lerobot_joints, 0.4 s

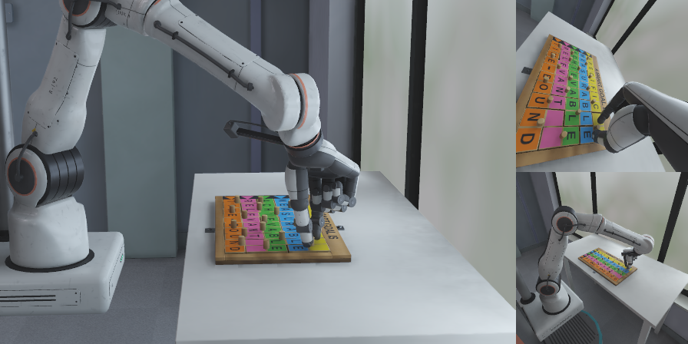R joints 32 18 101 19 81 -133, 561 -150 42, 2 2 -100, 51 86 3, 6, tips 21 46 177, 22 85 178, 9 63 93, -14 59 83, -31 58 75. Torso joints 304. Base. Camera 384 -1474 448, 6 97 -22, 100 -6 0
{"j1.pos": 32.3, "j2.pos": 17.7, "j3.pos": 100.6, "j4.pos": 19.0, "j5.pos": 81.3, "j6.pos": -133.3, "grip.pos": 5, "thumb_x.pos": 21.4, "thumb_y.pos": 46.1, "thumb_z.pos": 176.5, "index_x.pos": 22.3, "index_y.pos": 84.5, "index_z.pos": 178.3, "middle_x.pos": 9.0, "middle_y.pos": 63.3, "middle_z.pos": 93.0, "ring_x.pos": -14.4, "ring_y.pos": 59.2, "ring_z.pos": 83.1, "little_x.pos": -31.2, "little_y.pos": 58.0, "little_z.pos": 75.1, "t1.pos": 304.1, "forward.pos": 0.0, "left.pos": 0.0, "turn_left.pos": 0.0}

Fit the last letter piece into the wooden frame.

{"j1.pos": 32.4, "j2.pos": 17.5, "j3.pos": 100.4, "j4.pos": 18.8, "j5.pos": 81.7, "j6.pos": -133.2, "grip.pos": 6, "thumb_x.pos": 21.4, "thumb_y.pos": 45.1, "thumb_z.pos": 176.4, "index_x.pos": 21.5, "index_y.pos": 87.5, "index_z.pos": 178.2, "middle_x.pos": 9.1, "middle_y.pos": 61.4, "middle_z.pos": 100.1, "ring_x.pos": -13.7, "ring_y.pos": 56.4, "ring_z.pos": 90.1, "little_x.pos": -30.2, "little_y.pos": 54.8, "little_z.pos": 81.2, "t1.pos": 304.1, "forward.pos": -0.1, "left.pos": 0.1, "turn_left.pos": 0.0}
